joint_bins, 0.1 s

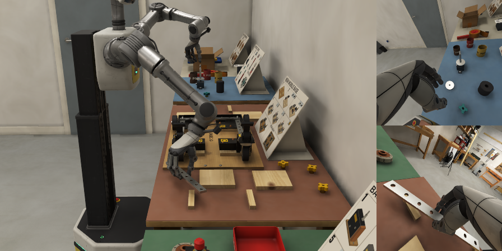R joints 79 90 -124 72 -84 77 -32, 388 -721 880, 3 -7 -100, -89 -45 0, 20, tips 15 32 134, 25 67 135, 6 67 135, -11 67 132. L joints 93 99 -94 118 -95 104 -11, 432 480 1074, 27 4 -96, 62 -77 14, 36, tips 14 -24 134, 25 -77 135, 6 -77 135, -11 -77 131. Torso joints 736. Base. Camera 451 -2018 1508, -3 94 -33, 100 3 -2

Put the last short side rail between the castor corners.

136 134 130 132 124 137 126 12 128 128 128 128 128 128 128 128 128 128 128 128 128 128 128 128 128 128 128 89 128 128 128 128 128 128 128 128 128 128 128 128 128 128 128 128
